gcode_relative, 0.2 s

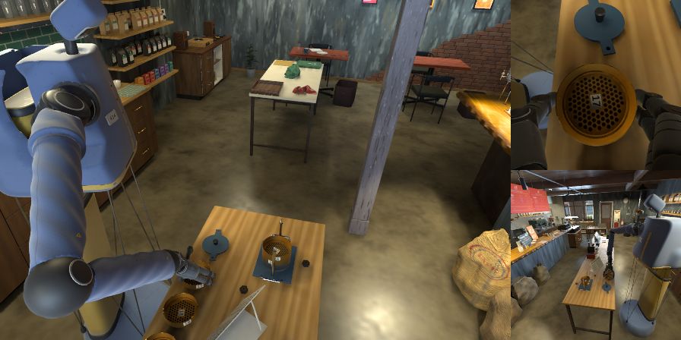R 432 -268 30, 20 49 -85, 92 -39 -1, 126, tips 0 -74 177, 15 74 178, -15 74 179. Base. Camera 585 -1206 1146, 8 84 -53, 100 -8 3

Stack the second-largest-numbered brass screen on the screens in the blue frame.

G91 G1 X0.0 Y0.0 Z0.0 A0.0 B0.0 C0.0 S124.2
M100 (thumb) 0.0 -6.0 0.9
M100 (index) 0.0 1.9 -0.8
M100 (middle) 0.0 2.3 -0.8
